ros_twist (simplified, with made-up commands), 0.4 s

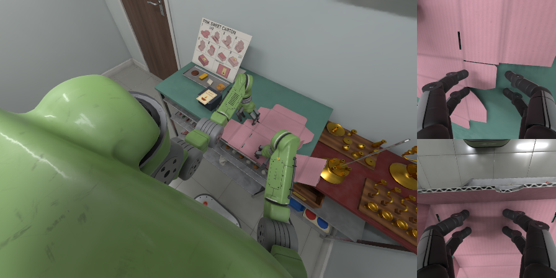R 487 -19 820, 18 0 -98, 0 100 0, 59, tips 18 -38 147, 18 37 146, -18 38 146, -18 -38 147. L 639 187 833, 10 -32 -94, -1 95 -32, 65, tips 19 40 147, 18 -40 146, -18 -40 146, -18 40 146. Base. Camera 85 44 1510, 38 31 -87, 64 -77 0

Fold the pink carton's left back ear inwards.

right_twist: {linear: {x: -0.002, y: -0.001, z: -0.013}, angular: {x: 0.00, y: 0.00, z: 0.00}}
right_gripper: {position: 0.061}
right_thumb: {thumb_x: 0.000, thumb_y: 0.000, thumb_z: 0.000}
right_index: {index_x: 0.000, index_y: 0.004, index_z: 0.001}
right_middle: {middle_x: 0.000, middle_y: 0.000, middle_z: 0.000}
right_ring: {ring_x: 0.000, ring_y: 0.000, ring_z: 0.000}
left_twist: {linear: {x: 0.003, y: -0.059, z: 0.000}, angular: {x: -0.01, y: 0.00, z: 0.00}}
left_gripper: {position: 0.065}
left_thumb: {thumb_x: 0.000, thumb_y: 0.000, thumb_z: 0.000}
left_index: {index_x: 0.000, index_y: 0.000, index_z: 0.000}
left_middle: {middle_x: 0.000, middle_y: 0.000, middle_z: 0.000}
left_ring: {ring_x: 0.000, ring_y: 0.000, ring_z: 0.000}
cmd_vel: {linear: {x: 0.000, y: 0.000}, angular: {z: 0.000}}
